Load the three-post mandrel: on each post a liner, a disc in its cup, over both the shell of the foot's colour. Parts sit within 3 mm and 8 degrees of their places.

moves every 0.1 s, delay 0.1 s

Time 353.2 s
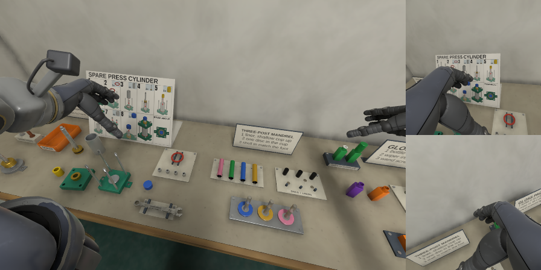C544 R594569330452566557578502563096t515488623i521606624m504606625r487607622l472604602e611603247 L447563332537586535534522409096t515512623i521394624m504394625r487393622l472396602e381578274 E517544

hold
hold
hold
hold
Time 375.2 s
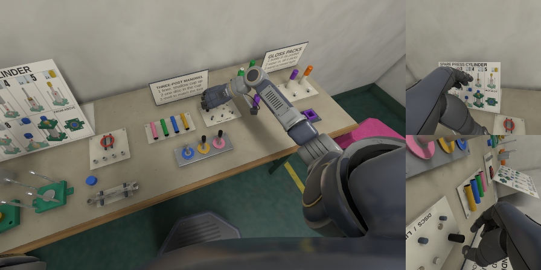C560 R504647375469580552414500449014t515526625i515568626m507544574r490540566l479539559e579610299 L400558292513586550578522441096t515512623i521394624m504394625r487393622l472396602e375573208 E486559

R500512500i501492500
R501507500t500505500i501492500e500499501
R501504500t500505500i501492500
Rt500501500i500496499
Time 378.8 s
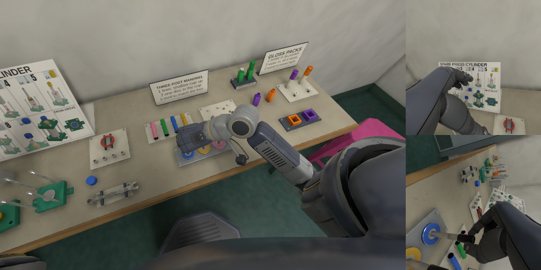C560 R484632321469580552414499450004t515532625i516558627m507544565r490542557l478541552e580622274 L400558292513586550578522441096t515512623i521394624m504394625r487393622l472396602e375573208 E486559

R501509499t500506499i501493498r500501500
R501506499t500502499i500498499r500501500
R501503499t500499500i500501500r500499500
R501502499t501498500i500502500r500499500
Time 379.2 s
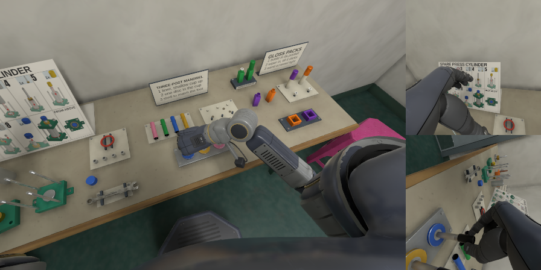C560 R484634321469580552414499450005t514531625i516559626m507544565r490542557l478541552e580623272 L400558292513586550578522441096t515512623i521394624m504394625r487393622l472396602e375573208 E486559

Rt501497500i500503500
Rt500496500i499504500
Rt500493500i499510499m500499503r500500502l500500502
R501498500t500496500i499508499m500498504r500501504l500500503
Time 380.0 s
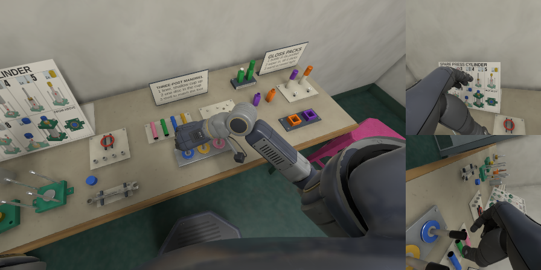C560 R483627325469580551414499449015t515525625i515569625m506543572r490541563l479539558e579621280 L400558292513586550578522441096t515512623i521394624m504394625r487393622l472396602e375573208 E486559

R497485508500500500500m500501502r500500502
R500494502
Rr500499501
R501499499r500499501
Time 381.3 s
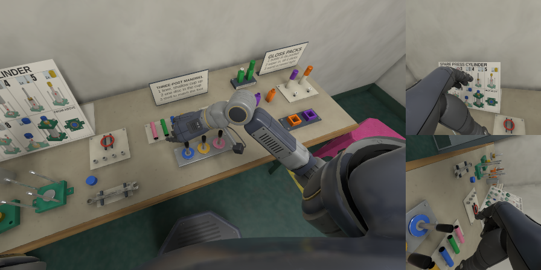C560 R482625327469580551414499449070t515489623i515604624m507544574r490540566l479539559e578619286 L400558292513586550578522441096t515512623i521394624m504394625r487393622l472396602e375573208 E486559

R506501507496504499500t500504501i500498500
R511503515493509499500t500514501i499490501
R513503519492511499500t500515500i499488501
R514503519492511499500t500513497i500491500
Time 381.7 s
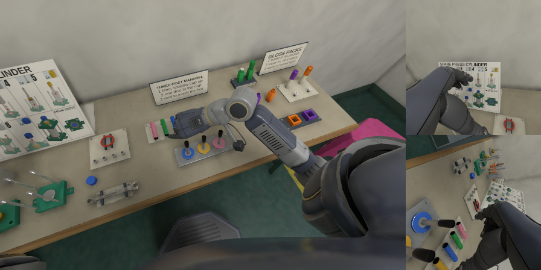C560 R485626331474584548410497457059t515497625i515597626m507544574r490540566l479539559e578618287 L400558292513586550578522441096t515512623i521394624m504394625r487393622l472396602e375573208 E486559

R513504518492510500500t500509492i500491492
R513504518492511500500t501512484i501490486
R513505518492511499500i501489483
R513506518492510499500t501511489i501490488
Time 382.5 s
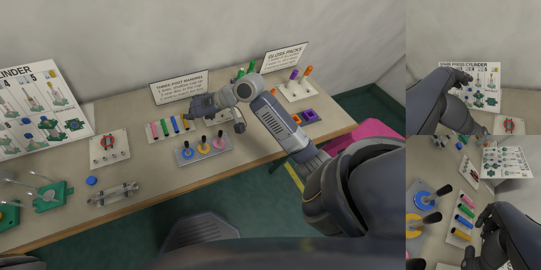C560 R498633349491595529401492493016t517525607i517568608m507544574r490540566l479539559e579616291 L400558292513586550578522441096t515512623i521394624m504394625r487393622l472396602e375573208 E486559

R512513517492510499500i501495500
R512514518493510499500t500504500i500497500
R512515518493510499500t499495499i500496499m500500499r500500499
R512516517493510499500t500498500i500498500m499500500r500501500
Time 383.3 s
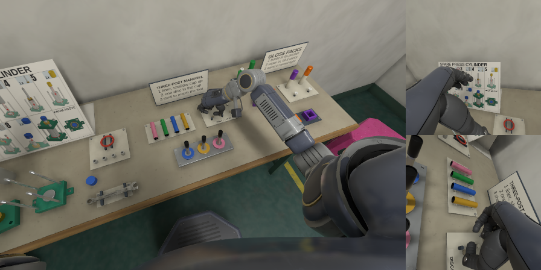C560 R507646363499600508403497522008t517529606i518561607m506544573r490540565l479539559e577614295 L400558292513586550578522441096t515512623i521394624m504394625r487393622l472396602e375573208 E486559

R510518514494508499500t500502501i499502501m500500501r500500501l500500501
R509516512495506499500e499495507
R505509506498504500500t500501500e501497504
R502503501
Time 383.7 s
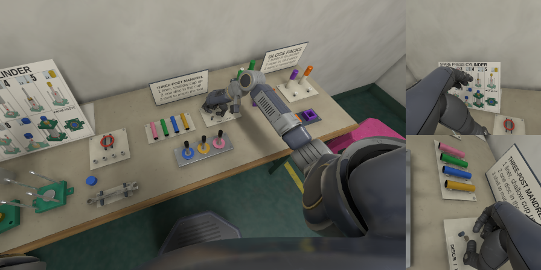C560 R511654368500600500406500533006t517531607i518562608m506544574r490540566l478539560e576613297 L400558292513586550578522441096t515512623i521394624m504394625r487393622l472396602e375574208 E486559

R501500499500500500500
R501499499
hold
R500500499
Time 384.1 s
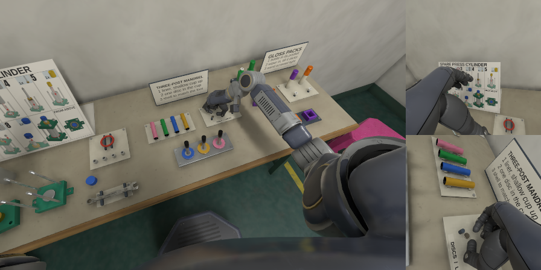C560 R511654368500600500406500533006t517532606i518562608m506544574r490540566l478539560e576613298 L400558292513586550578522441096t515512623i521394624m504394625r487393622l472396602e375573208 E486559

R498505499
R496509499
R496510499
R498509499
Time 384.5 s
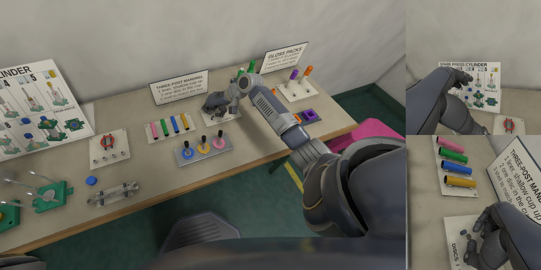C560 R510657368500600500406500533006t517532606i518562608m506544574r490540566l478539560e575614297 L400558292513586550578522441096t515512623i521394624m504394625r487393622l472396602e375573208 E486559

R500506499
R501503499
R501501500
hold
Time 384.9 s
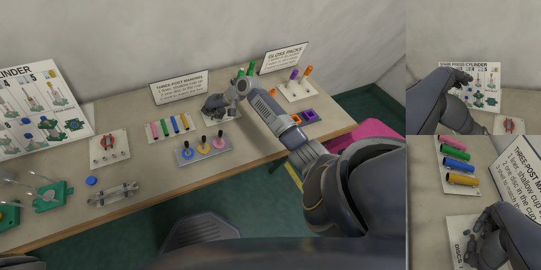C560 R510659368500600500406500533006t517532606i518562608m506544574r490540566l478539560e575614297 L400558292513586550578522441096t515512623i521394624m504394625r487393622l472396602e375573208 E486559

hold
R501500499
hold
Rt500505500i500495500
hold
Ri501495500
Ri500495500
Rt500497500i500499500
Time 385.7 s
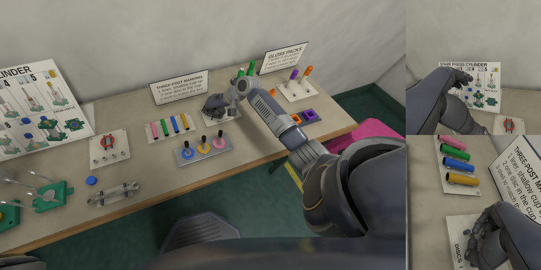C560 R510659368500600500406500533000t517536607i518558608m506544574r490540566l478539560e575614297 L400558292513586550578522441096t515512623i521394624m504394625r487393622l472396602e375573208 E486559

Rt500500498i500497498m500500498r500500498l501500498
Rm500500497r500500497l501500497
Rt501503499i501497499m500500497
Rm500500497r500500497l500500497
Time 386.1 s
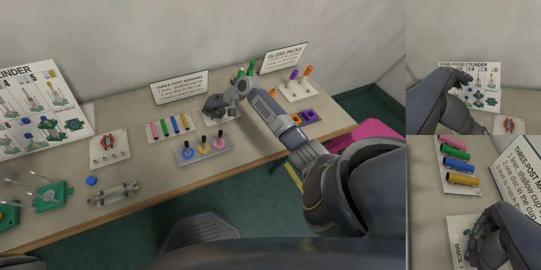C560 R510659368500600500406500533001t517535606i519556607m506544572r490540564l479539558e575614297 L400558292513586550578522441096t515512623i521394624m504394625r487393622l472396602e375573208 E486559

Rm500500497r500500497
Rt500503499i500497499m500500497l500500498
R501493498501500500500m500500497r500501498l500501498
R501481496r500501498
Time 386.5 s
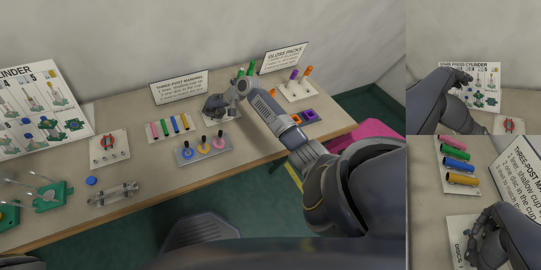C560 R510659368500600500406500533000t518535606i519556608m506544568r490540561l479539555e575614297 L400558292513586550578522441096t515512623i521394624m504394625r487393622l472396602e375573208 E486559

R502469488504500499500
R503462475508500497500
R505461464511500496500e513508475
R505461460512500495500
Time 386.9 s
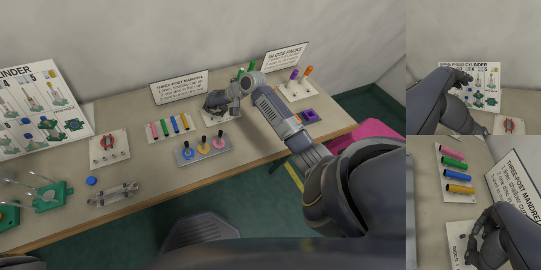C560 R511643359504599512406500533000t517535606i519556608m506544567r490541559l478540554e579616289 L400558292513586550578522441096t515512623i521394624m504394625r487393622l472396602e375573208 E486559

R505465457513500495500
R506472454514500495500
R506484456513500495500e493517456
R505498463511500495500e488516452
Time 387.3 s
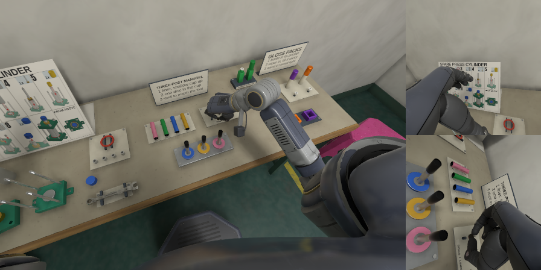C560 R514631343510595530406499534000t517535606i519556608m506544567r490541559l478540554e579623273 L400558292513586550578522441096t515512623i521394624m504394625r487393622l472396602e375573208 E486559

R503503477507500497500e487512462
R501502491e492505484
R501501498500499499500e498501498
R501501499e500500501
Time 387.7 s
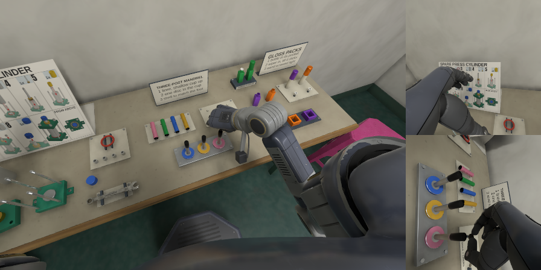C560 R515631336514591539406500534000t517535606i519556608m506544567r490541559l478540554e575627263 L400558293513586550578522441096t515512623i521394624m504394625r487393622l472396602e375574208 E486559

R501500499500500500500e501500501
hold
hold
R501503499
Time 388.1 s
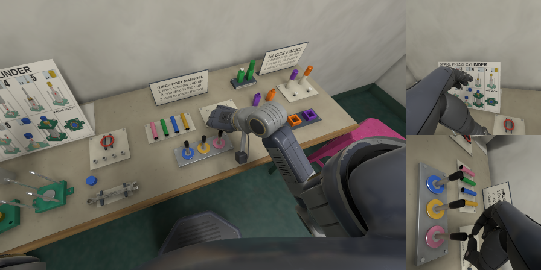C560 R515631335514591539406500533000t517535606i519556608m506544567r490541559l478540554e576626263 L400558292513586550578522441096t515512623i521394624m504394625r487393622l472396602e375573208 E486559

R501505500
R501505499
R500504499
R500503499
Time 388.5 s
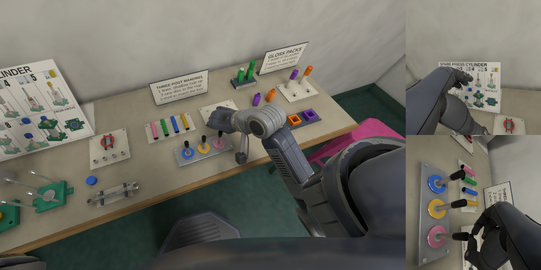C560 R515633335514591539406500533000t517535606i519556608m506544567r490541559l478540554e576626261 L400558292513586550578522441096t515512623i521394624m504394625r487393622l472396602e375573208 E486559

R501502498
R501501497
R500500497
Rt500501500i500499500
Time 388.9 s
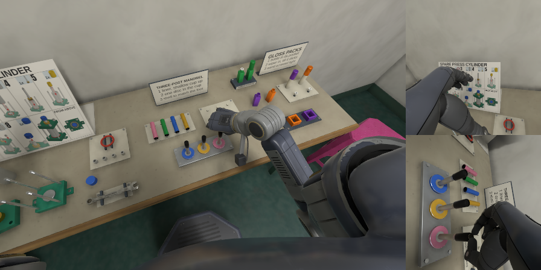C560 R514634335514591539406500533000t517535606i519556608m506544567r490541559l478540554e576626260 L400558292513586550578522441096t515512623i521394624m504394625r487393622l472396602e375573208 E486559

Rt500499500i500501500
Rt500497500i500502500
Rt500496500i499504500
Rt500498500i499505500m500500501r500500501l500500501
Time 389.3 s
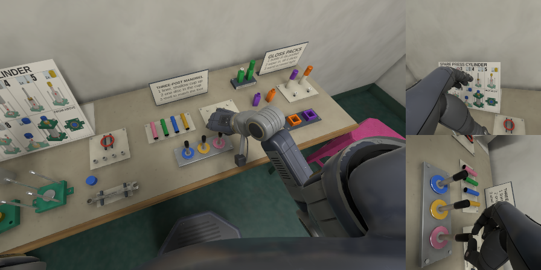C560 R514634334514591539406500533002t517533606i519557608m506544567r490541559l478540554e576626260 L400558293513586550578522441096t515512623i521394624m504394625r487393622l472396602e375573208 E486559

Rm500500502r500500502l500500502
Rm500500505
Ri500501500m500500505r500500502
R501499499m500500502r500500502l500500502
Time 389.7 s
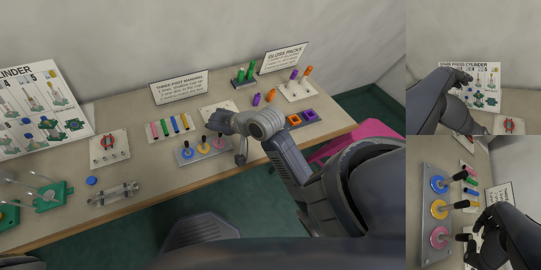C560 R514634334514591539406500533006t517532606i518562608m506544571r490541561l478540556e576626260 L400558292513586550578522441096t515512623i521394624m504394625r487393622l472396602e375573208 E486559

R501497499m500500502
R501492500m500500502r500500502
R501488501r500500502l500500502
R501491501m500500502
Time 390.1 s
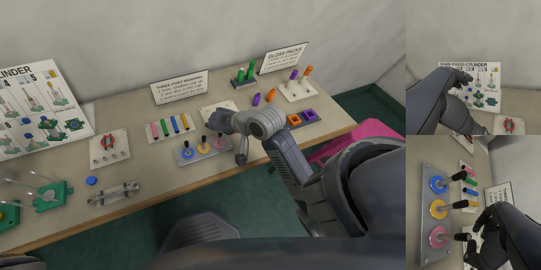C560 R515631335514591538406500533006t517532606i518562608m506543573r490541564l478540558e575627262 L400558293513586550578522441096t515512623i521394624m504394625r487393622l472396602e375573208 E486559

Rr500500502
Rr500499502l501499501
hold
hold
hold
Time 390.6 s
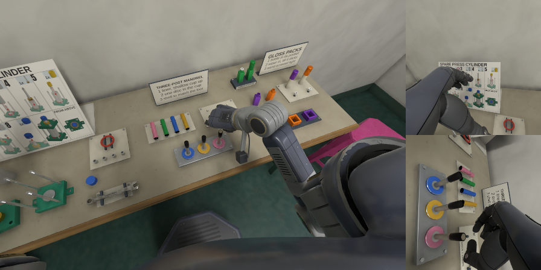C560 R515630335514591539406500533006t517532606i518562608m507543574r490540566l479539560e575626263 L400558292513586550578522441096t515512623i521394624m504394625r487393622l472396602e375573208 E486559

hold
R501501500
hold
R501500499
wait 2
R501498510498504502500
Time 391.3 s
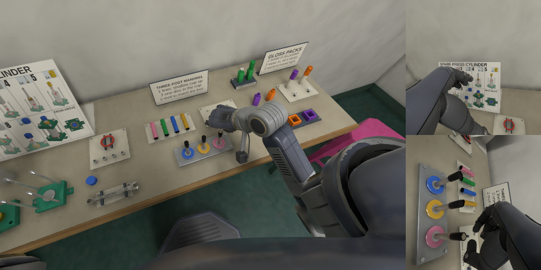C560 R515631335514591539406500533006t517532606i518562608m507543574r490540566l479539560e575626263 L400558292513586550578522441096t515512623i521394624m504394625r487393622l472396602e375573208 E486559

R502496521497509503500
R504497526496512504500
R507499527495515505500
R508500526495516506500
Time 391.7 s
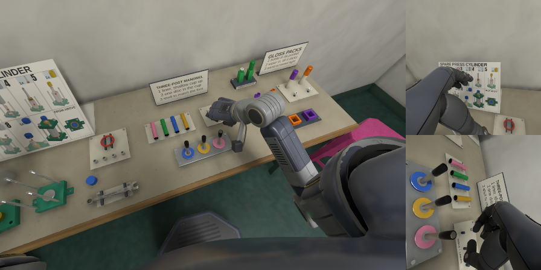C560 R516630346515594529413498550006t517532606i518562608m507543574r490540566l479539560e576625273 L400558293513586550578522441096t515512623i521394624m504394625r487393622l472396602e375573208 E486559

R507501526495515506500
R507504526495515506500
R508508526495515506500
R508513526496516505500
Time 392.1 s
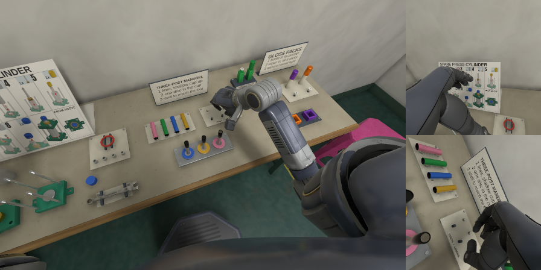C560 R519632356512597519426496567006t517532606i518562608m507543574r490540566l479539560e575622281 L400558292513586550578522441096t515512623i521394624m504394625r487393622l472396602e375573208 E486559

R508517526496516505500
R508522526495515505500
R508525526495515505500
R508527526495515506500
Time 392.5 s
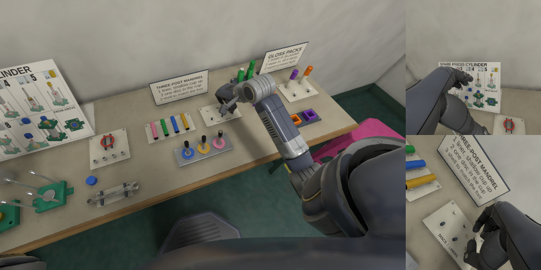C560 R522640368508599509444497583006t517532606i518562608m507543574r490540566l479539560e573622285 L400558292513586550578522441096t515512623i521394624m504394625r487393622l472396602e375573208 E486559

R507528525496515506500
R506525520497513504500
R505520514497509503500
R503511507
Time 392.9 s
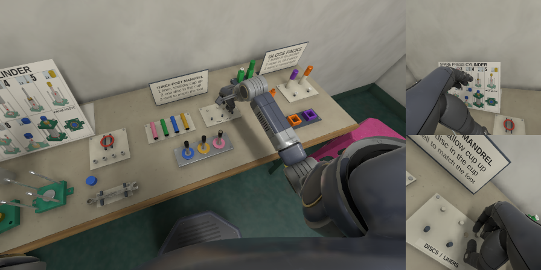C560 R524652377501600500463500593006t517532606i518562608m507543574r490540566l479539560e571621288 L400558292513586550578522441096t515512623i521394624m504394625r487393622l472396602e375573208 E486559

Re503498502
R501499499501501500500
R501499499
hold
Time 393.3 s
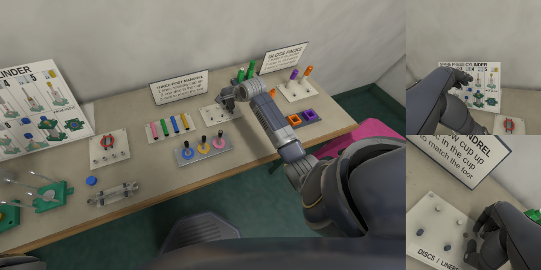C560 R525654379500600500466500594006t517532606i518562608m507543574r490540566l479539560e571621288 L400558292513586550578522441096t515512623i521394624m504394625r487393622l472396602e375573208 E486559

hold
hold
hold
R500499499
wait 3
R499505501
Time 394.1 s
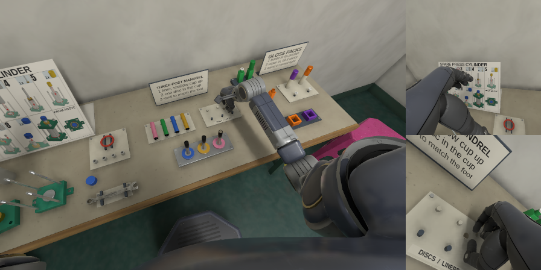C560 R524654379500600500466500594006t517532606i518562608m507543574r490540566l479539560e571621288 L400558292513586550578522441096t515512623i521394624m504394625r487393622l472396602e375573208 E486559

R497510503
R497511502
R499509500
R500506499
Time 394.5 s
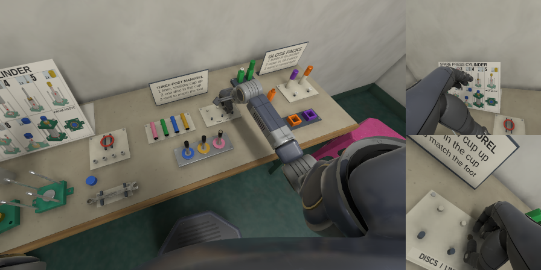C560 R523659380500600500466500594006t517532606i518562608m507543574r490540566l479539560e570621288 L400558292513586550578522441096t515512623i521394624m504394625r487393622l472396602e375573208 E486559

R501503500
hold
hold
Rt500504500i500496500
Rt500505500
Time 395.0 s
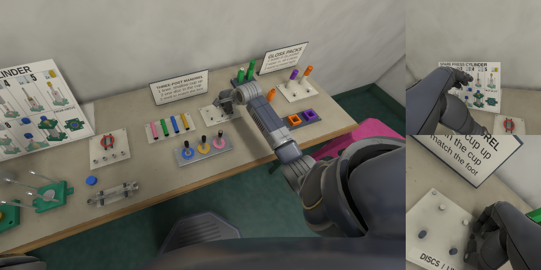C560 R523659380500600500466500594006t517532606i518562607m506543574r490540566l479539560e570622288 L400558292513586550578522441096t515512623i521394624m504394625r487393622l472396602e375573208 E486559

Ri500495500
Ri500496500
Rt500498500i500500501
Rt500499499i500498499m500500499r500501499l500500499
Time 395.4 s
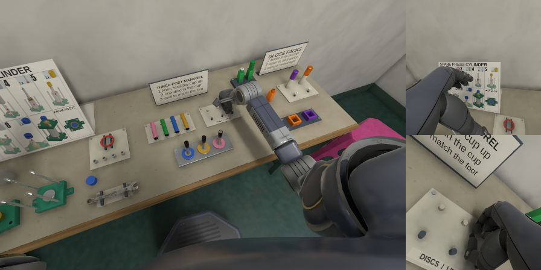C560 R523659380500600500466500594000t517536607i518558608m507543574r490540566l479539560e570621288 L400558292513586550578522441096t515512623i521394624m504394625r487393622l472396602e375573208 E486559

Rt501500498m500500497r500500497l500500497
Rt501502499i501497499
R500500499m500500497r500500497
Rm500500497r500500497l501501498
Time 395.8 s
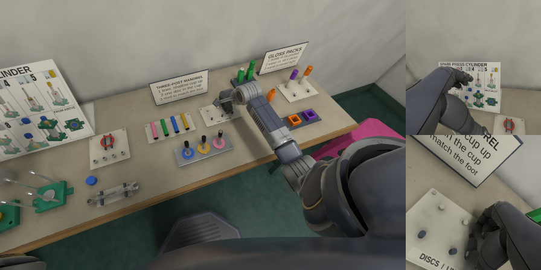C560 R523659380500600500466500594000t518535606i519557607m507543572r490540564l479539557e570621288 L400558292513586550578522441096t515512623i521394624m504394625r487393622l472396602e375573208 E486559

Rt500503499i500497499m500500497r500500497l501501498
R500498498500499500500m500500497l500501498
R499488496500498500500m500500497r500501498l500501498
R498476493501497499500m500501498
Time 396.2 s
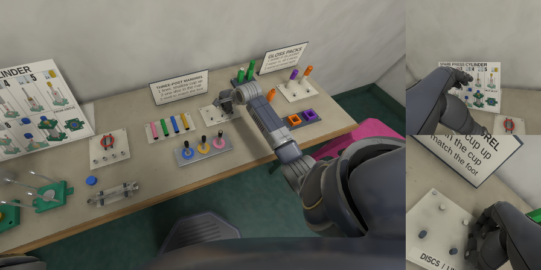C560 R523657379500600500464500593000t518535606i519556608m507543568r491540560l479540554e570621288 L400558292513586550578522441096t515512623i521394624m504394625r487393622l472396602e375573208 E486559

R492470482504492497500
R487472471505486495500
R485474466505484494500r499501499
R484475464505483494500e504503489
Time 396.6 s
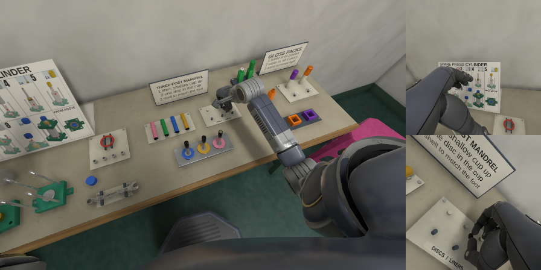C560 R519646370505600506451497587000t518535606i519556608m507544566r491541560l479541554e571623284 L400558292513586550578522441096t515512623i521394624m504394625r487393622l472396602e375573208 E486559

R484476464506483494500e504502491
R484477465506484494500
R484480465505484495500
R485483465505483495500
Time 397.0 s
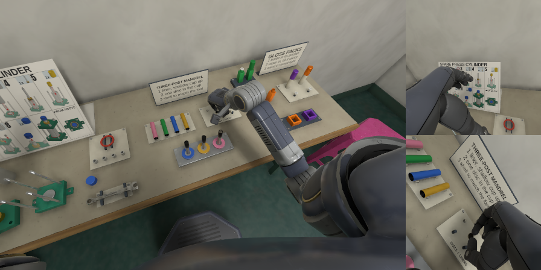C560 R511635353512597519428495569000t518535606i519556608m507544566r490542559l479541554e572624279 L400558292513586550578522441096t515512623i521394624m504394625r487393622l472396602e375573208 E486559

R485486465505483494500
R485489465505484494500
R485492465505484494500e500502491
R485496466505484494500e500502490
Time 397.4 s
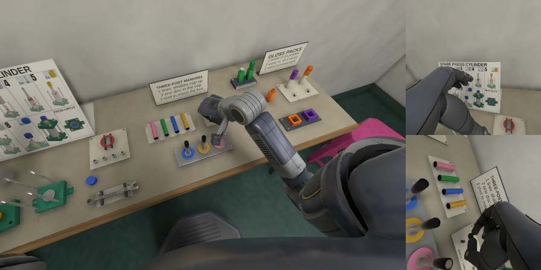C560 R505630340514594530414497551000t518535606i519556608m507544566r490542559l479541554e571626275 L400558292513586550578522441096t515512623i521394624m504394625r487393622l472396602e375573208 E486559

R488503472504487495500e498504486
R492507479503490497500e498505483
R496505488502494499500
hold
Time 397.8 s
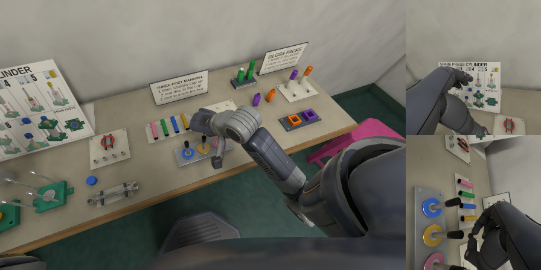C560 R500631330514591539406500534000t518535606i519556608m507544566r490542559l479541554e570628269 L400558292513586550578522441096t515512623i521394624m504394625r487393622l472396602e375573208 E486559

hold
hold
hold
R501502499
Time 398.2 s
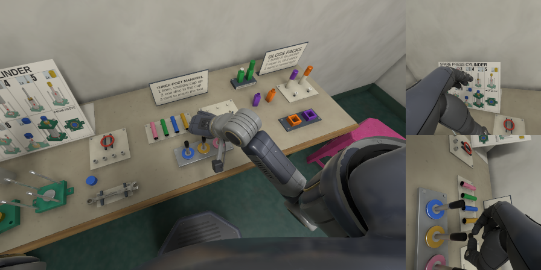C560 R499631330513591539406500533000t518535606i519556608m507544566r490542559l479541554e570628269 L400558292513586550578522441096t515512623i521394624m504394625r487393622l472396602e375573208 E486559

R502505499
R502505500
R501503499
R501503498
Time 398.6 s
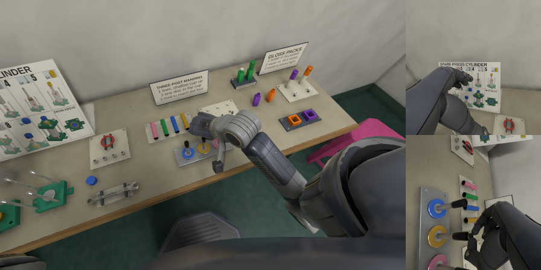C560 R500633330513591538406500533000t518535606i519556608m507544566r490542559l479541554e571628267 L400558292513586550578522441096t515512623i521394624m504394625r487393622l472396602e375573208 E486559

hold
R500501498
hold
R500500498t500501500i500499500
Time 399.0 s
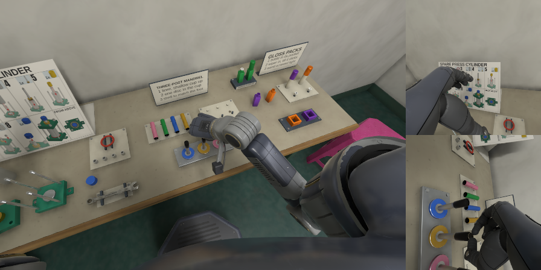C560 R499634329513591538406500533000t518535606i519556608m507544566r490542559l479541554e571628266 L400558292513586550578522441096t515512623i521394624m504394625r487393622l472396602e375573208 E486559

Rt500499500i500501500
Rt501497500i500502500
R501499499t500496501i499504500
Rt500498500i499505500m500500501r500500501l500500501
